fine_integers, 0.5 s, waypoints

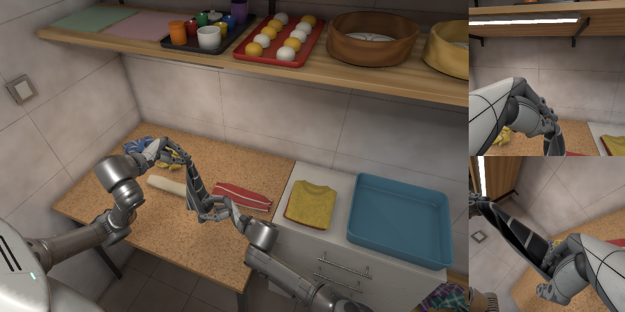R 544 9 998, -39 90 -19, 92 39 0, 22, tips 15 32 134, 26 70 135, 7 70 135, -11 44 72. L 586 70 1187, 49 -48 -73, -86 -42 -30, 0, tips 17 -42 136, 27 -53 135, 7 -51 136, -11 -46 61. Base. Camera 83 -368 1806, 64 33 -69, 41 -91 -5
54361,895,99837,-10164,-15396,-8335,2182,1545,3163,13402,2556,6953,13524,663,6976,13525,-1073,4351,7154,58589,6969,118737,22967,-16266,11017,0,1695,-4188,13585,2715,-5292,13537,712,-5097,13553,-1142,-4605,6096,0,0,0

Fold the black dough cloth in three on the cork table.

54363,890,99858,-10273,-15397,-8362,2215,1563,3149,13365,2559,6972,13529,663,6995,13514,-1072,4351,7165,58653,6974,118749,23009,-16332,10993,0,1904,-5538,13182,2406,-4636,13298,603,-4630,13311,-1152,-4651,6027,10,6,0
